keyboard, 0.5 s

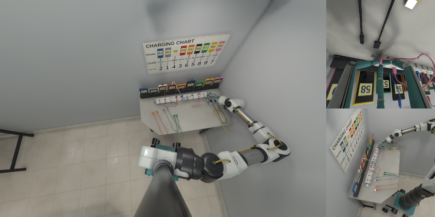R 425 1041 526, -43 69 58, -90 -36 -24, 7, tips 0 -10 199, 7 7 199, -9 6 199. Base. Camera 1081, -1 93 36, 100 1 0

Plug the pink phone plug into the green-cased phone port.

> a8 r22 s12 k10 e2 l6 x7 thumb 0 2 -1 index -1 -1 0 middle 1 -1 0
